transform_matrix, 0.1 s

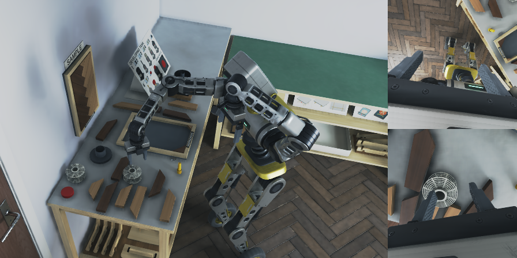R 550 -194 102, 1 0 -100, -100 0 -1, 64. L 300 164 535, 0 0 -100, 0 -100 0, 110. Base. Camera 920 1019 1506, -35 -64 -68, -90 43 6
right matrix: -0.002 -1.000 0.005 0.550 -1.000 0.002 0.003 -0.194 -0.003 -0.005 -1.000 0.102; gripper: 0.064
left matrix: 1.000 0.001 0.000 0.300 0.001 -1.000 -0.002 0.164 0.000 0.002 -1.000 0.535; gripper: 0.110
base: 0.000 0.000 0.000

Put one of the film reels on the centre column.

right matrix: -0.001 -1.000 0.007 0.580 -1.000 0.001 0.003 -0.177 -0.003 -0.007 -1.000 0.098
left matrix: 1.000 0.001 0.000 0.300 0.001 -1.000 -0.002 0.163 0.000 0.002 -1.000 0.535
